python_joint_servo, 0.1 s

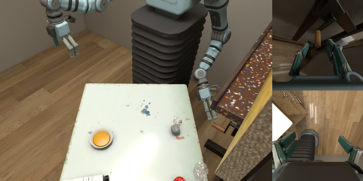R joints 70 0 45 0 -115 0, 553 -212 1001, 0 0 -100, 0 -100 0, 120. L joints -32 12 87 -63 -47 -22, 199 444 690, 45 71 -54, 77 0 64, 56. Torso joints 363. Camera 941 533 1549, -53 -44 -73, -64 77 0
right.servo_j([1.221, 0.000, 0.785, 0.000, -2.007, -0.001])
right.gripper.move(0.120)
left.servo_j([-0.553, 0.209, 1.523, -1.096, -0.814, -0.382])
left.gripper.move(0.056)
torso.move(0.363)

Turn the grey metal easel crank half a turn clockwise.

right.servo_j([1.219, 0.000, 0.784, -0.001, -2.005, -0.001])
left.servo_j([-0.539, 0.212, 1.498, -1.101, -0.805, -0.369])
